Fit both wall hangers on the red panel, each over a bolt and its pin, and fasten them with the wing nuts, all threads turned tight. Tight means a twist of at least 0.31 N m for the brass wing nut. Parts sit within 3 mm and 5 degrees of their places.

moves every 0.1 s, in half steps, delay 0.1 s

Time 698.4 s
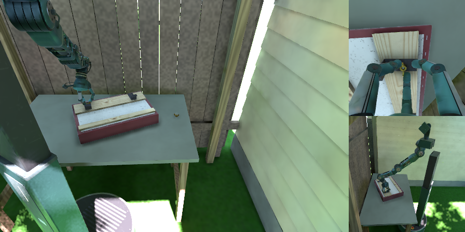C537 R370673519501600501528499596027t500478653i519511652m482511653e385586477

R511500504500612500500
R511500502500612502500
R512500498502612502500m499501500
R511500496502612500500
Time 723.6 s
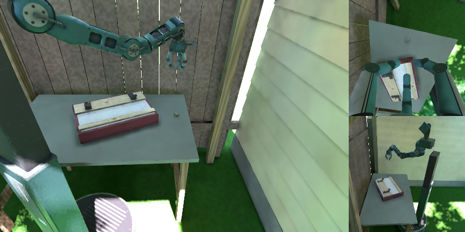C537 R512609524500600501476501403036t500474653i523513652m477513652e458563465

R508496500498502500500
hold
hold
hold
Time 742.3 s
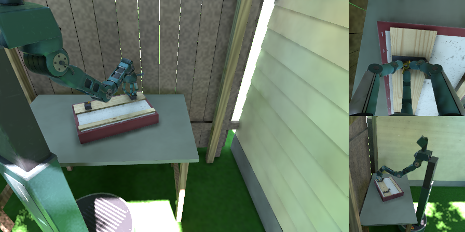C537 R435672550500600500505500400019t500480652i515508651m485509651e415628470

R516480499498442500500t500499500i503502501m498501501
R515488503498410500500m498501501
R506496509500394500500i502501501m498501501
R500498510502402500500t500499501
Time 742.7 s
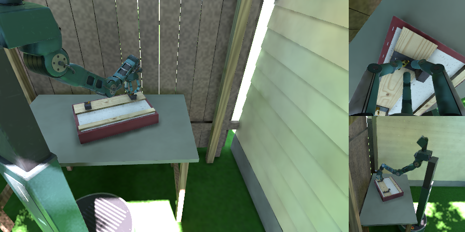C537 R437669550500600499559499420025t500479652i518510652m482510652e423619476

R498500509502418500500
R497500507500424500500
R497498505505414497500
R493494504516396490500
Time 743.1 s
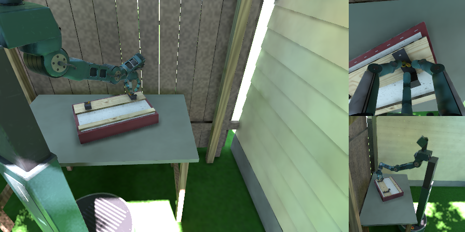C537 R437669552501600502595499469026t500478653i518511652m481511652e427603485

R490496502521384485500
R488496501521380481500
R487494499513382477500
R487498497509382474500
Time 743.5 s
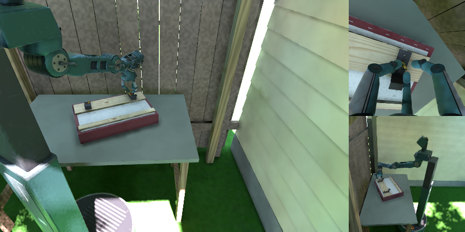C537 R435668553506598519585485550026t500478653i518511652m481511652e424596490

R487498495502384473500
R489502494497386474500
R491514496495412478500
R495528495499448486500
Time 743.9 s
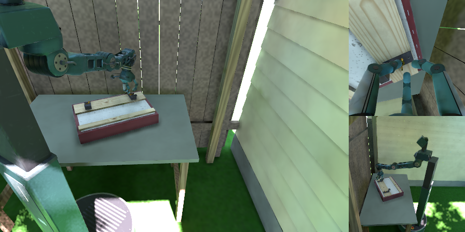C537 R433668552506597524528476593026t500478653i518511652m481511652e418596492

R500530498504494497500
R502518502506534507500
R507504505505568515500
R509500504505592523500
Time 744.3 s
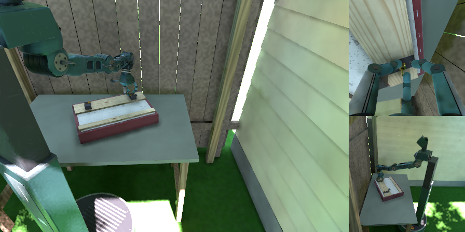C537 R433673552508596526539474588026t500478653i518511652m481511652e418598491

R511498504502604528500
R511500502498608529500
R513500501491610526500t500500499
R512502499485610526500m499501501
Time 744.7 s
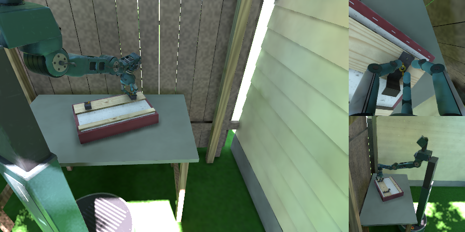C537 R435673553507598520589485544026t500478653i518511652m482510652e423599489

R510504498480610523500m498501501
R510504498477610519500t500501500
R507504496482596512500
R504502497493574506500m497502501
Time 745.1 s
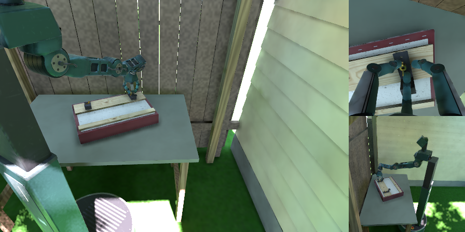C537 R437673552501600502595499468026t500477652i518511652m482510652e427600487

R501502496500560502500
R501500494502556500500
R500502492500570500500
R500502492500592500500
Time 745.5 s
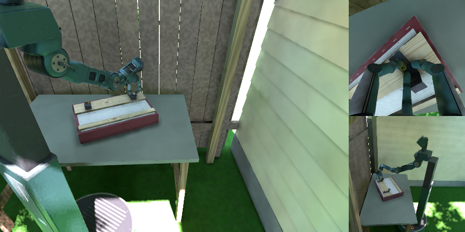C537 R437673551500600500571500430026t500478653i518511652m481511652e425615479

R498500490497606496500
R496496493496608493500m498501501
R495496497497580495500
R498498500500536498500t500502499
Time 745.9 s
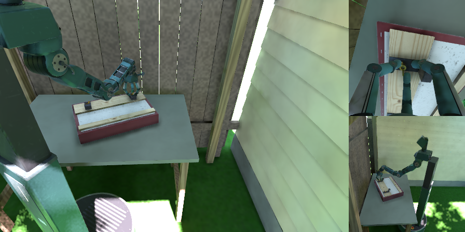C537 R437673549502600498505497400028t500477653i518511652m480512653e417626472

hold
Rt500501500
Rm501500499
R500494500502480502500
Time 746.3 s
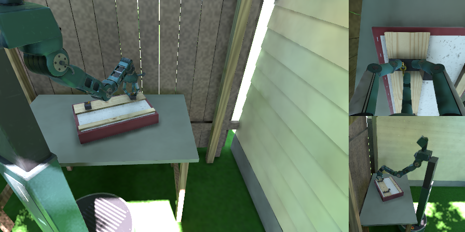C537 R437673549502600497497497400028t500478653i518511652m479512653e415627471

R502486502505450505500m501499499
R503482505503422505500
R504484507500404502500t500499500
R502490510500396500500
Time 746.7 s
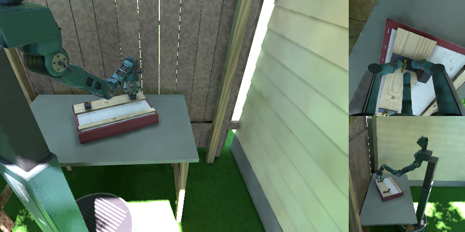C537 R437670550500600500538499407027t500479653i518511652m480511652e419625472

R500494510500394502500
R496496509502404500500
R495498507506418499500
R495500505507426496500
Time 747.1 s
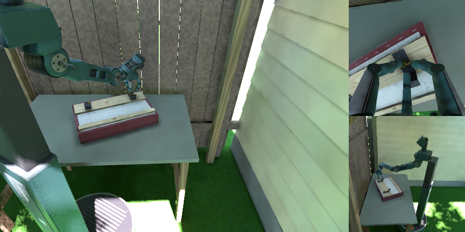C537 R437669552501600501593500462027t500478653i518511652m480511652e427606484

R496496503511420494500
R492496500518406486500
R489496498519396482500
R487500497514394479500
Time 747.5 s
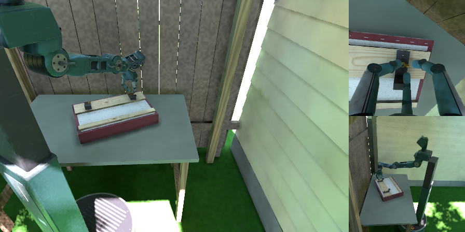C537 R436668553504599513598493517027t500478653i518511652m480511652e427597488

R487494499510394478500
R489500494505394476500
R491500494499396476500
R491502494495396475500
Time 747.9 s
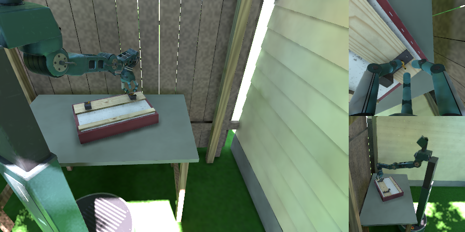C537 R433668552506597524548476585027t500478653i518511652m480511652e420596491

R491500496489394476500
R492502493485394479500
R497510495488416484500
R498530492494450489500
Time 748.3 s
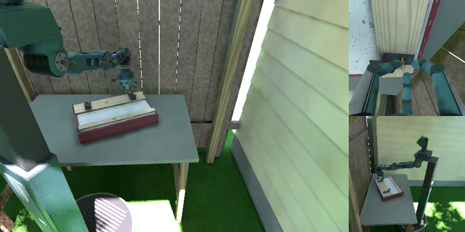C537 R432669551505598520476482595027t500478653i518511652m480511652e413597493

R500530498501492496500
R500518502509530504500
R503506505513566514500
R505502505514592519500
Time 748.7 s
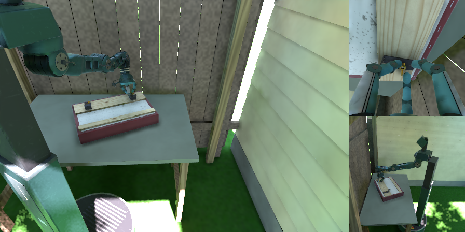C537 R432674551506597524492477597027t500478653i518511652m480511652e414598492

R508496507513606524500
R509498504508608527500m501500500
R511498504504608530500t500501499
R511498504498610531500t500502499
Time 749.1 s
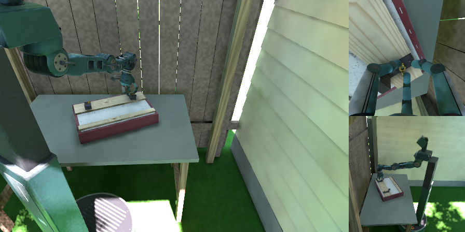C537 R433673553508597525558475578027t500477653i518511652m481511652e419598491

R513500501494610528500
R512502499487610527500t500501500m500500501
R510504500483612524500
R510504498477612519500
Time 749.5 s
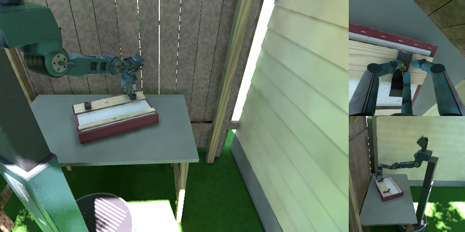C537 R436673552504599510600496501026t500478653i518511652m482510652e427598488

R508504498482598514500
R505504497491578508500m498501500
R501502496498564502500
R501500496500558500500
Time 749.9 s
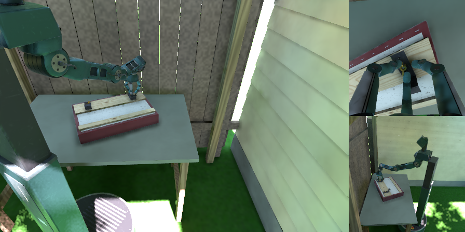C537 R437673551500600500583500444026t500478653i518511652m482511652e426611481

R501502494500572498500
R500502492500594498500
R498498490497608496500
R496496491495612495500
